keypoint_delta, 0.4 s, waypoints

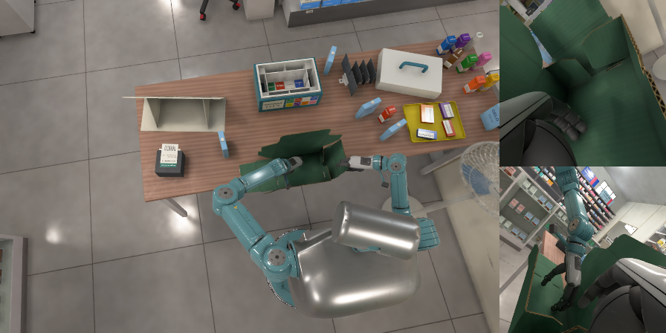R 414 1357 416, -40 91 9, -89 -41 19, 25, tips 15 19 125, 15 74 126, 6 44 74. L 209 1482 445, 1 100 0, -78 1 -62, 70, tips 16 0 124, 21 -86 125, 4 -84 124. Base. Camera 2278, 0 96 30, 100 0 0

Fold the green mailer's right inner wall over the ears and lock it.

R416482496529504492532519488t500501500i500500500m501500500 L498519498501499501494500495t500495501i500498500m500496501 B500500500
